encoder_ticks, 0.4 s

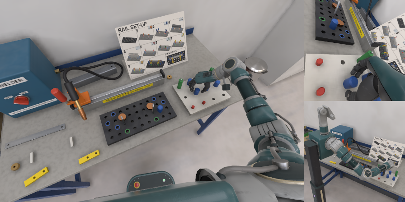R joints 24 43 -15 69 80 -76 -74, 531 -337 55, 0 -1 -100, 43 91 -1, 39, tips 15 19 125, 23 74 126, 6 74 125, -10 40 66, -22 39 60. Torso joints 846. Base. Head -9 59. Camera 120 -15 701, 50 -7 -86, -15 -99 0
2322,2539,1880,2831,2954,1178,1208,39,15,19,125,23,74,126,6,74,125,-10,40,66,-22,39,60,846,0,0,2048,1950,2723

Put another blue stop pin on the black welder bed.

2321,2540,1880,2832,2954,1178,1209,22,15,28,125,23,63,126,6,66,125,-10,40,66,-21,39,60,846,0,0,2048,1950,2722
